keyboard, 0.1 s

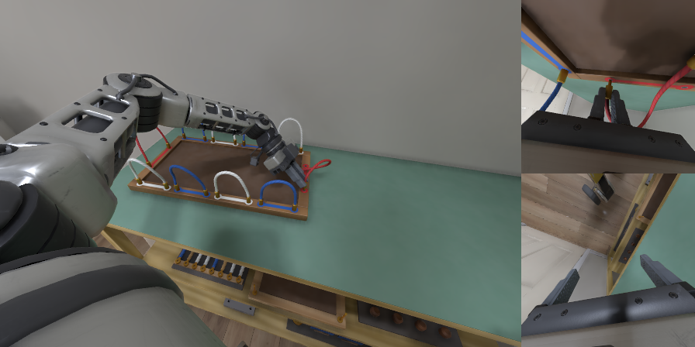R 388 243 -41, 0 100 0, -34 0 94, 110. L 124 397 416, 64 67 -36, 49 0 87, 12. Base. Head 35 41. Camera 1297, 0 66 75, 100 0 0

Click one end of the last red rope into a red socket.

L> f4 x12
